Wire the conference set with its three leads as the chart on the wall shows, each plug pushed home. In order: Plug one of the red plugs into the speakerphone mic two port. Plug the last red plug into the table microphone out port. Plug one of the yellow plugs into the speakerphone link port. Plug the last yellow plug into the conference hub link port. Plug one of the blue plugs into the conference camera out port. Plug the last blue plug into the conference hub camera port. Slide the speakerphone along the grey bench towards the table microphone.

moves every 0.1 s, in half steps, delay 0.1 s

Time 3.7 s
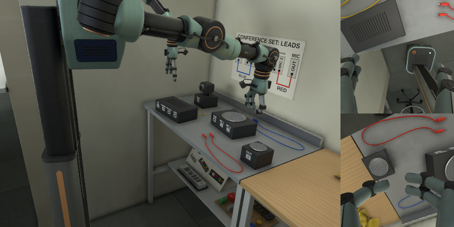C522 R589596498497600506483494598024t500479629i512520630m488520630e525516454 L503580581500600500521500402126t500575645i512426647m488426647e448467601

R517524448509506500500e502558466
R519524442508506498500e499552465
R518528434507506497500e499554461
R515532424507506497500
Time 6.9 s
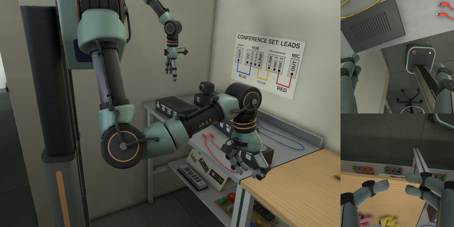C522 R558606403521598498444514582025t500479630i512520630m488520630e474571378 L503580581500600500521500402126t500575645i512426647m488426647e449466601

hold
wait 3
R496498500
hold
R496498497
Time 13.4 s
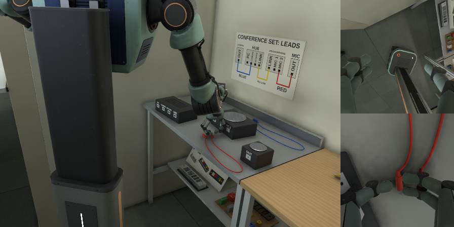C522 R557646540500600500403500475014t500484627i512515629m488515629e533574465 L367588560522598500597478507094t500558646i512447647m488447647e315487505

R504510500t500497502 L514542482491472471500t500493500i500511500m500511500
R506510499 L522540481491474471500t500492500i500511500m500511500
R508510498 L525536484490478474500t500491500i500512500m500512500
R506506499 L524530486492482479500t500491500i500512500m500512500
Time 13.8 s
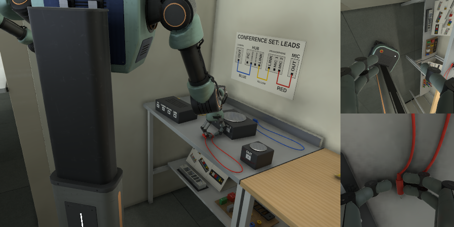C522 R558648540500600500403500475018t500482630i512517631m488517631e533574466 L370597557543590500586459529073t500550646i512460647m488460647e313495503

R504504498 L524526489492486484500t500491500i500512500m500512500
L523522487492486484500t500491500i500506500m500506500
R501500497 L518518487494488487500t500489500i500506500m500506500
L511508490498492492500t500488500
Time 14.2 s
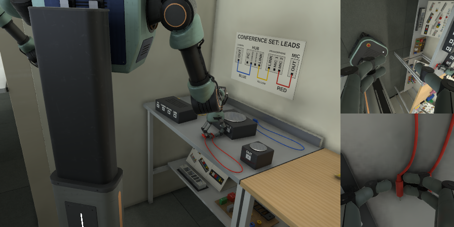C522 R558649541501600500403501475018t500482630i512517631m488517631e533574467 L376603554555584500576450542049t500539646i512473647m488473647e320489515

L505498496t500494499i500502499m500502499
Rt500499500 Lt500491498i500509498m500509498
Lt500495500i500501500m500501500
Lt500491498i500506499m500506499
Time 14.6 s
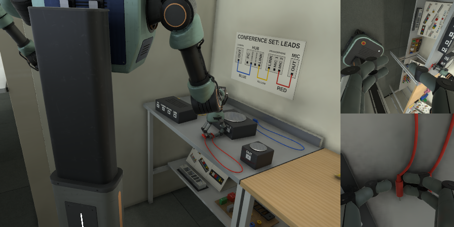C522 R558649541501600500403501475018t500482630i512517631m488517631e533574467 L377605554558581501572448545034t500528645i512477646m488477646e321490516

Lt500499501i500497501m500497501
hold
Rt500503500i500497500m500497500 Lt500502501
Rt500505500i500495500m500495500
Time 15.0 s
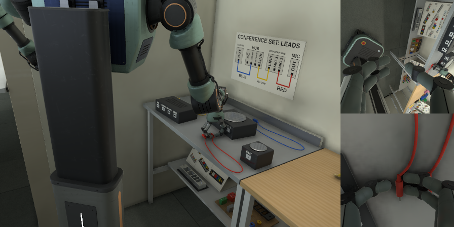C522 R558649541501600500403501475018t500482630i512517631m488517631e533574467 L377605554558581501572448545028t500523645i512479646m488479646e321490516

Rt500505500i500495500m500495500
Rt500504500i500495500m500495500
Rt500503500i500495500m500495500
Rt500498500i500495500m500500499
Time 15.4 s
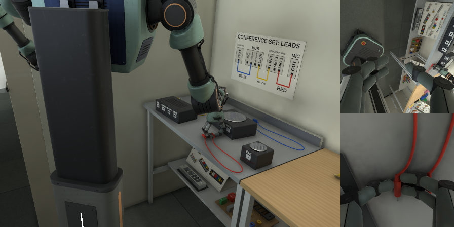C522 R558649541500600500403500475009t500486630i512512631m488513631e533574467 L377605554558581501572448545030t500524646i512477647m488477647e321490516

Ri500494500m500501500
Ri500494499
Ri500497500
Rt500506497i500497498m500496498
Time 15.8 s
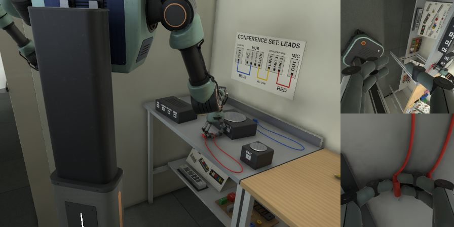C522 R558649541500600500403500475009t500484630i512507631m488513631e533574467 L377605554558581501572448545030t500524646i512477647m488477647e321490516

Rt500512494i500493495m500491496
Rt500516490i500489492m500488493
Rm500488494
hold
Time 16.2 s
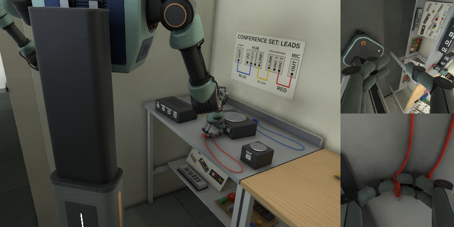C522 R558649541500600500403500475005t500487629i512507630m488511630e533574467 L377605554558581501572448545030t500524646i512477647m488477647e321490516

Rt500513492
hold
Rt500514492i500488493
hold
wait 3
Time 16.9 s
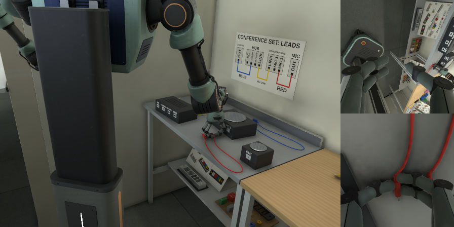C522 R558649541500600500403500475004t500488629i512507630m488511630e533574467 L377605554558581501572448545030t500524646i512477647m488477647e321490516

R499486498
R496472497501504502500
R495462494501518502500
R494458492499534503500
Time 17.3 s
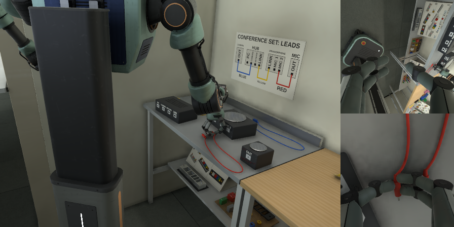C522 R558646540500600500402500478004t500488629i512507630m488511631e533574466 L377605554558581501572448545030t500524646i512477647m488477647e321490516

R500472491499550503500
R504490489498560501500
R506498489497564504500
R506498490497566504500
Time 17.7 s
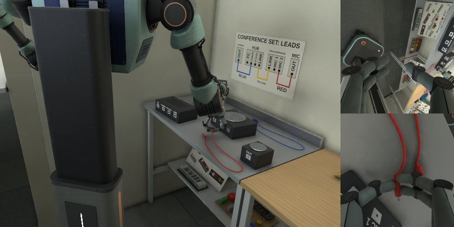C522 R557641539499600500401499516004t500488629i512507630m488511631e535574463 L377605554558581501572448545030t500524646i512477647m488477647e321490516

R506498490496566502500
R506498490496568502500
R506498490496566502500
R506498490496566502500
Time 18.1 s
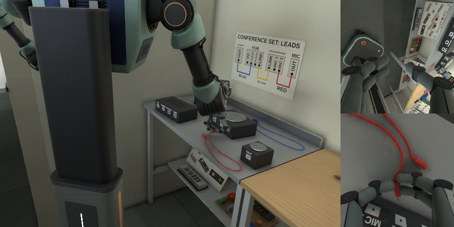C522 R559641537497600498421498562004t500488629i512507630m488511631e537573463 L377605554558582501572448545030t500524646i512477647m488477647e321490516

R506498490496566502500
R506498490496564502500
R505498491498550501500
R504498494498532501500
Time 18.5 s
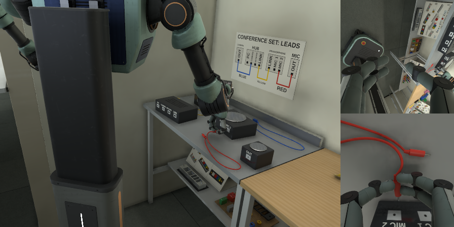C522 R560641535495600498458500591004t500488629i512507630m488511631e539572462 L377605554558581501572448545030t500524646i512477647m488477647e321490516

R503498496500516500500
R501498497500506500500
hold
hold
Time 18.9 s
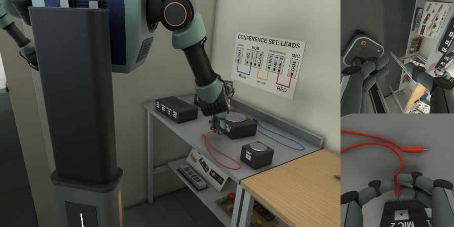C522 R560641535494600498468500595004t500488629i512507630m488511631e539572461 L377605554558581501572448545030t500524646i512477647m488477647e321490516

R514500507503500496500
R528500513504502494500
R530498512504502494500
R526500508502500495500
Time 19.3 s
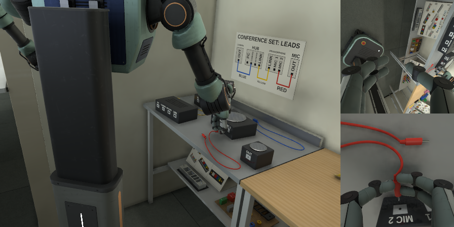C522 R564641537497600499469500595004t500488629i512507630m488511631e540571462 L377605554558581501572448545030t500524646i512477647m488477647e321490516

R520500506
R515498504
R510498502
R510498502
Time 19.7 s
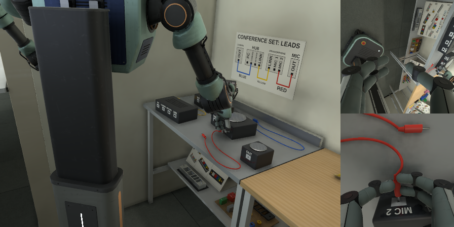C522 R568641538499600500469500595004t500488629i512507630m488511630e541570465 L377605554558582501573448545030t500524646i512477647m488477647e321490516

hold
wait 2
R506498499
R506498499500498500500
R512500501500496500500
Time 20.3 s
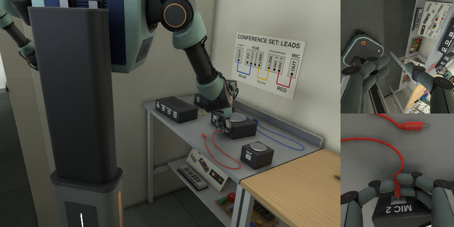C522 R569641539499600500469500595004t500488629i512507631m488511630e542570465 L377605554558581501572448545030t500524646i512477647m488477647e321490516

R512500501503496501500
R512500501519498507500
R511500499535500514500
R511498499543500517500
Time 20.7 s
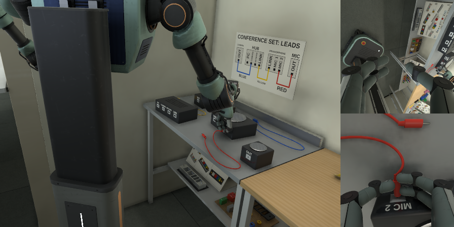C522 R570641539497600505467494594004t500488629i512507631m488510630e543570463 L377605554558581501572448545030t500524646i512477647m488477647e321490516

R511498499538500515500
R512500501503500501500
R511502504465500486500
R508502507446500479500
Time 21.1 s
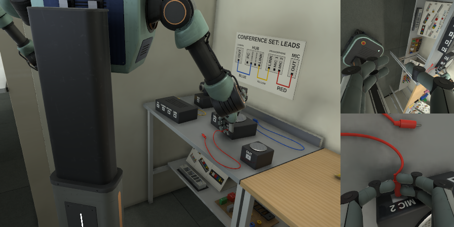C522 R570641539489597523468474591004t500488629i512507630m488511631e548568454 L377604553558581501572448545030t500524646i512477647m488477647e321490516

R509500505442500476500
R511500504445500477500
R511502504448500478500
R512500501478500491500
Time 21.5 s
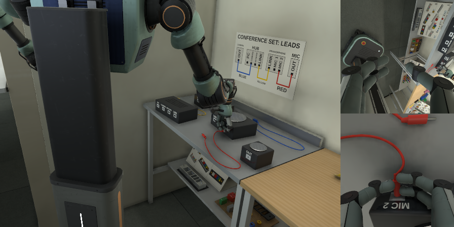C522 R570641539505599484468517593004t500488629i512507630m488510630e538568476 L376605554558581501572448545030t500524646i512477647m488477647e321489517

R513500500516500506500
R515500499538500515500
R514498498543500517500 L505496496500500500500
R513500500530500512500 L505496496
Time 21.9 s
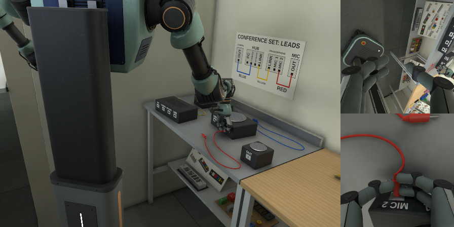C522 R571641539504599486467514593004t500488629i512507630m488509630e539568475 L377605554558581501572448545030t500524646i512477647m488477647e321490517

R510500502
hold
hold
R509500500503500501500
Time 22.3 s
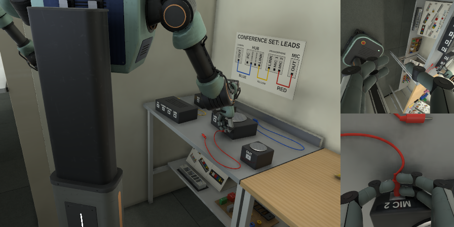C522 R571641540499600499466501594004t500488629i512507630m488510630e542569468 L377604554558581501572448545030t500524646i512477647m488477647e321490517

R509498500505496502500
R511500499527496510500
R510500498549500519500
R510500498560500525500
